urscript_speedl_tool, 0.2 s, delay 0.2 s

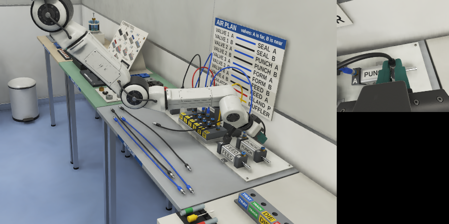R 392 653 1215, 66 66 36, 48 0 -88, 12. Base. Camera 1615, 2 42 91, 100 -5 0

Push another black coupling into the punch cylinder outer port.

speedl(in_tool([0.000, 0.002, 0.002, 0.00, 0.00, 0.00]), a=5)
rq_move(255)
set_base([0.000, 0.000, 0.00])
